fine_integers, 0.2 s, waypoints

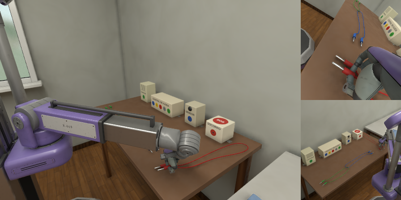R 526 -330 20, -8 1 -100, 14 99 0, 0, tips 18 36 104, 19 58 104, 7 33 70, -8 28 64, -17 31 57. Base. Camera 243 -829 549, 37 86 -34, 91 -41 -5
52552,-33039,2040,-2127,-30580,-67,0,1820,3626,10383,1892,5796,10361,671,3277,7004,-789,2839,6445,-1707,3133,5668,0,0,0

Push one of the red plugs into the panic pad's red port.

52850,-32899,3157,-3762,-31819,224,0,2020,5306,9265,2304,4198,9268,668,3284,6958,-803,2843,6299,-1662,3137,5728,-1,-1,0
